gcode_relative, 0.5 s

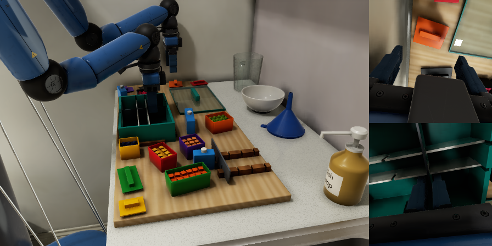R 421 50 63, 0 0 -100, 0 100 0, 14. L 529 357 107, 0 0 -100, 0 -100 0, 94. Base. Camera 369 -827 445, 16 88 -45, 98 -18 -2

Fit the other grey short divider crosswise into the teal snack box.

T1 G91 G1 X7.0 Y-14.6 Z47.1 A0.1 B-0.1 C4.5 S9.6
